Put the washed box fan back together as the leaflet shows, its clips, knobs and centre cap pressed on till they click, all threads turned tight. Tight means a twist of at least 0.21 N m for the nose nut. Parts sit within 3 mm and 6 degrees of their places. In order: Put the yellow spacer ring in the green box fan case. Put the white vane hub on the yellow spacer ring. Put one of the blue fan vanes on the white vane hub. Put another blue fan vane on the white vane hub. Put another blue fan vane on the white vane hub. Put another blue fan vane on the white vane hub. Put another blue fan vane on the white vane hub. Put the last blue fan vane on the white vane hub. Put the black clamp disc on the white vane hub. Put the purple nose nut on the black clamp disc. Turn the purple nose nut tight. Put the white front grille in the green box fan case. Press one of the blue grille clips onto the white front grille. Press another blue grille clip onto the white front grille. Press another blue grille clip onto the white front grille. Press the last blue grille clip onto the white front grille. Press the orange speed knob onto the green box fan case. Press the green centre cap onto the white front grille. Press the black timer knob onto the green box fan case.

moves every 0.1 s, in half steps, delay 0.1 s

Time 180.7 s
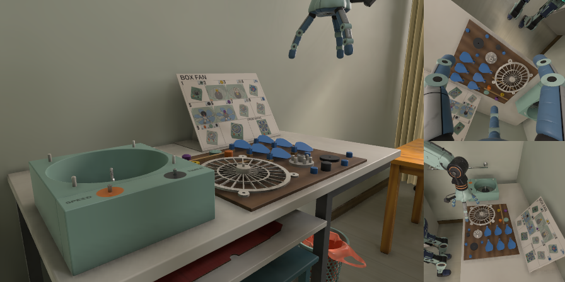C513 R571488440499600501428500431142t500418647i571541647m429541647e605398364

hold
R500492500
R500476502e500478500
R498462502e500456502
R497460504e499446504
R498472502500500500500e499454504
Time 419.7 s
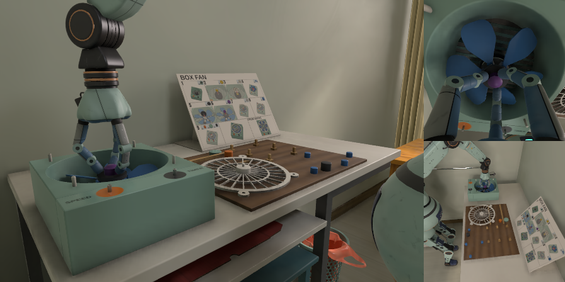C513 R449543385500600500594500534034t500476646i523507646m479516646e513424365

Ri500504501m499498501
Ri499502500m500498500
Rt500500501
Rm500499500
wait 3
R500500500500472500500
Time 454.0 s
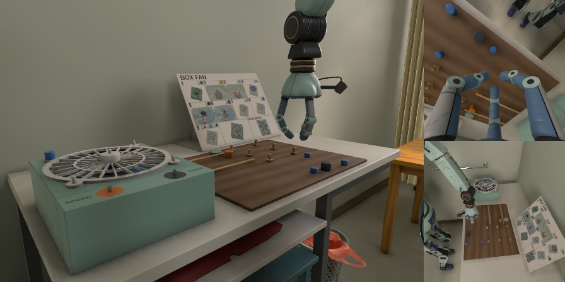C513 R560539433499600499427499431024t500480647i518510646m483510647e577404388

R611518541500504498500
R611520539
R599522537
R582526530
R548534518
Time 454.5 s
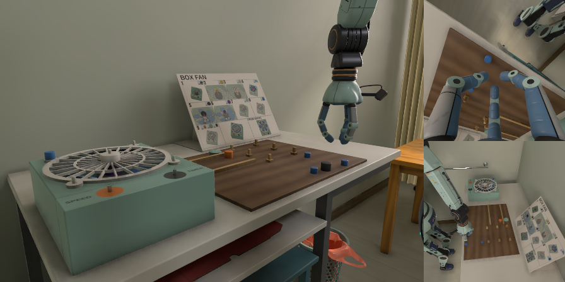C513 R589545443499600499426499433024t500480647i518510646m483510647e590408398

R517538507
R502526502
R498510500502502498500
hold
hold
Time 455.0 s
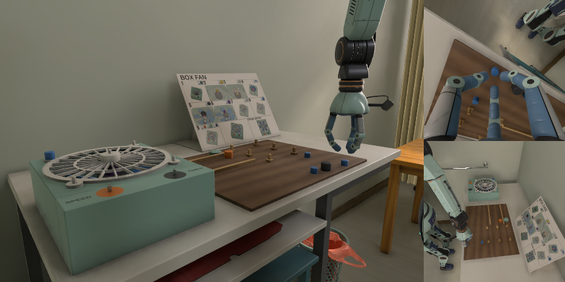C513 R591550444500600500426500433024t500480647i518510646m483510647e591412401

R500514500
R500526498
R500530498
R500526500
R500522500
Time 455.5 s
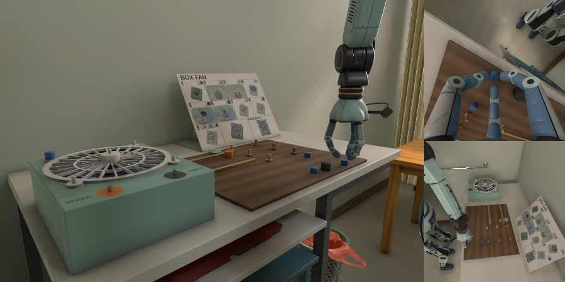C513 R591556444500600500425500433024t500480647i518510646m483510647e591416405

R500518500
hold
R500502500
Rt500505500i496498500m504497500
hold
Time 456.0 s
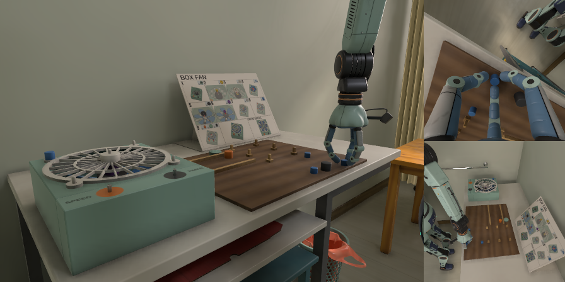C513 R591559444500600500425500433022t500481647i517510646m484510647e590417406

Rt500505500i496498500m505497500
Rt500505500i496498500m505497500
Rt500501499i499499499m502499499
Rt500504498i495497497m506497496
R500498500i494497497
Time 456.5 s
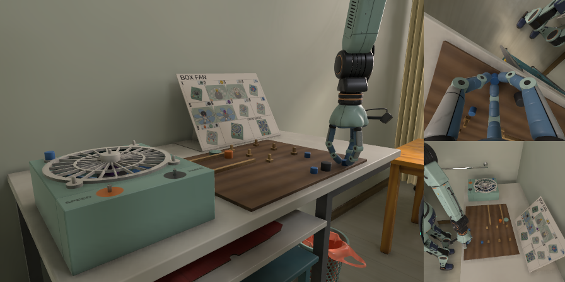C513 R591559444500600500425500433015t500485647i514508646m487507647e590417406

R500490500t500504498
R500482500
R500476500498500500500
R500474500
R500472500
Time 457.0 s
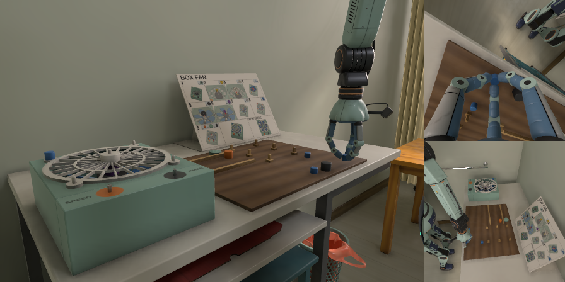C513 R591554444500600500425500433014t500485646i514508646m487507646e591414403

R500474500
R500484500
hold
R500500500
hold
R500496500
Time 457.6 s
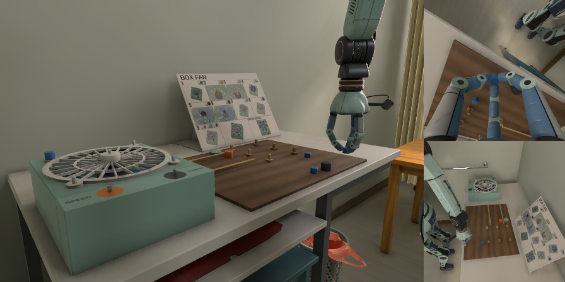C513 R591550444500600499425500433014t500485646i514508646m487507646e591411401

R498480500
R492462497
R472460483
R449470467
R421476450
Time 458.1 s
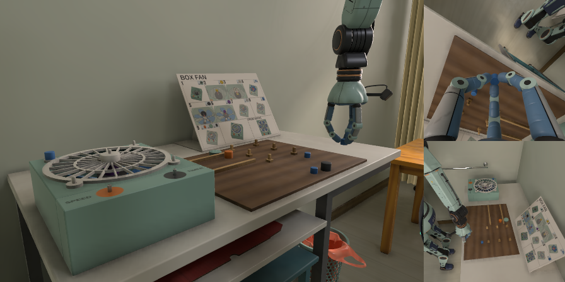C513 R585542440500600500425500433014t500485646i514508646m487507646e588406394

R403478441
R397480436
R396482433500502500500
R393482435i495496497m505498498
R393480435498502502500
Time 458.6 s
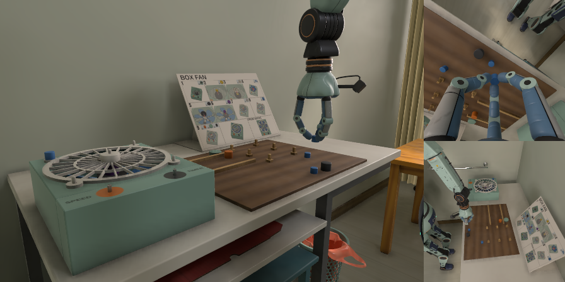C513 R557537423501600500425501434014t500485646i514508646m487507646e576400381

R395480435
R395480435
R395482435
R395482435498502502500
R393480435
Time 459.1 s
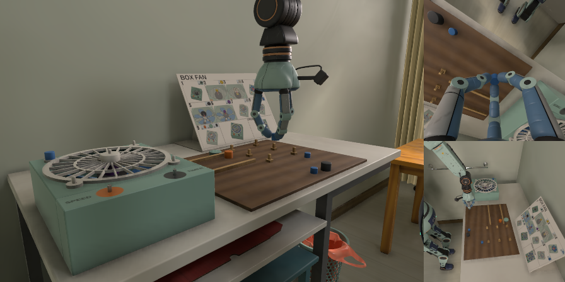C513 R528531405501600500424500435014t500485646i514507646m487507646e565398370

R393480435
R393482437
R393484437
R391486435498502502500
R391488437
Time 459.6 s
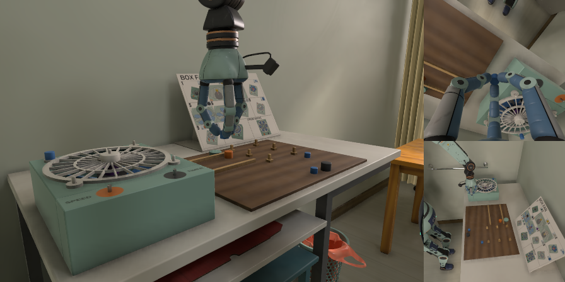C513 R499526386501600499424500436014t500485646i514507646m487507646e554401362

R391492435
R391494435
R391492435500502502500i495498498m504497498
R391492435
R391492435
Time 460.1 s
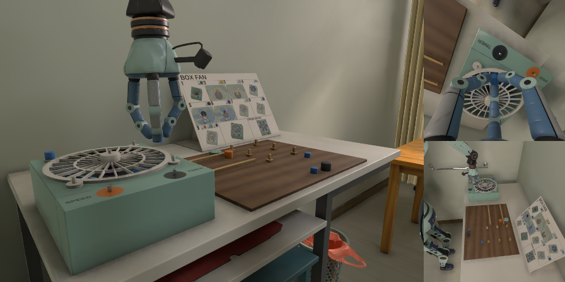C513 R470524368501600499423500437014t500485646i513508646m487507646e538410355

R393494435
R405498441
R419506452497502504500
R450524471
R483538491500500502500
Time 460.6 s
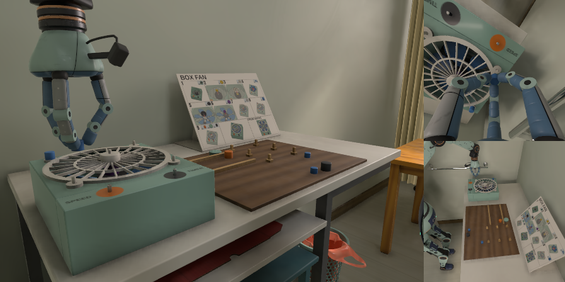C513 R447525354500600497422498437014t500485646i513508646m487507646e525424348

R498526500
hold
R500500500
hold
R500502500
R500510500502500500500
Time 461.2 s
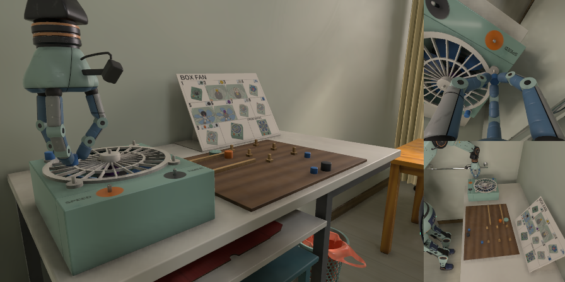C513 R446529354499600498422498437014t500485646i513508646m487507646e524426348

R500520498
R500522498502502500500
R500516500
R500512500
R502512500
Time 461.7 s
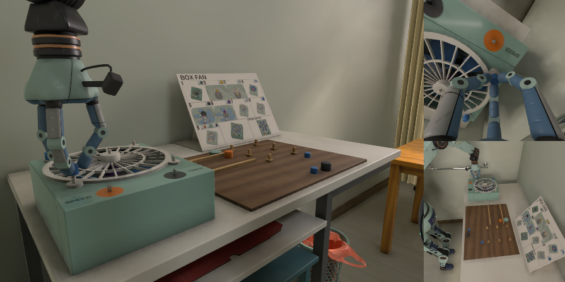C513 R446533353499600499422499438014t500485646i513508646m487507646e522427348

hold
R500502500
hold
hold
R500506500t500505498i494495497m507497497
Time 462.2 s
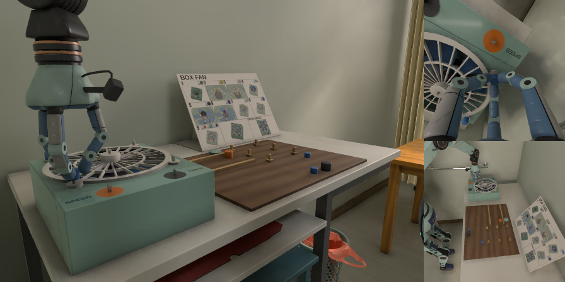C513 R446534353499600499422499438014t500485646i513508646m487507646e522428348

R500510500t500509496i489492494m512495494
R500514500t500512494i485490491m516492491
R500514500t500512494i485491491
R500514500i485492491
R500518500
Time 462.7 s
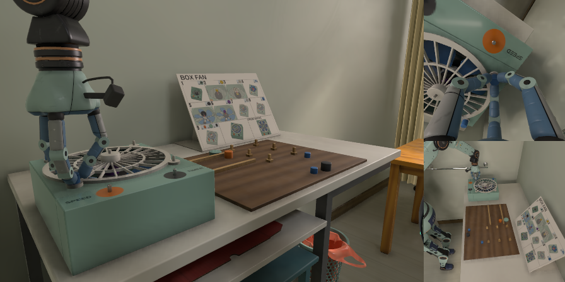C513 R446536353499600499422499438012t500486646i513507645m488507646e521429348

R500518500
hold
hold
R498506498
R498502498
R498498498
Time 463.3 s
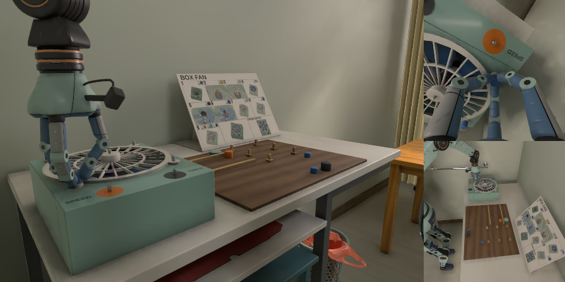C513 R446537354499600499422499438012t500487645i513507645m488507646e521429348

R500494498
hold
R500496500i485493492m516490491
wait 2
Rt500508496i488495494m512493493
Rt500503499i496498498m504498498
Rt500499500i501500500m499501500
Rt500497500i503501500m497502500
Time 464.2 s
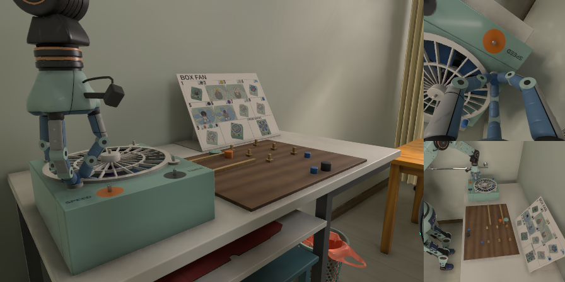C513 R446536353499600499422499438015t500485646i514508646m486508647e522429348

Rt500496500i503502500m497502500
hold
Rt500498500m497502500
Rt500498500i501501500m498501500
Ri501501500
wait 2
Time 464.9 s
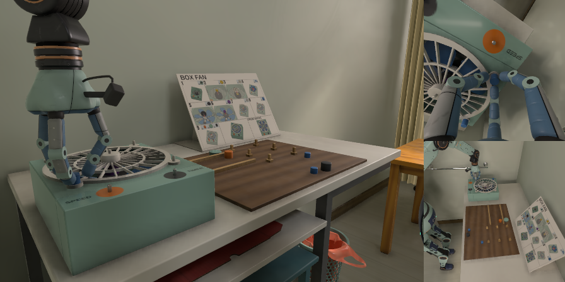C513 R446536353499600499422499438025t500480646i517510646m482510647e522429348

hold
R500480500
R502460500
R511454506
R526462515500504498500m502499499
R551478533500510498500m500499500
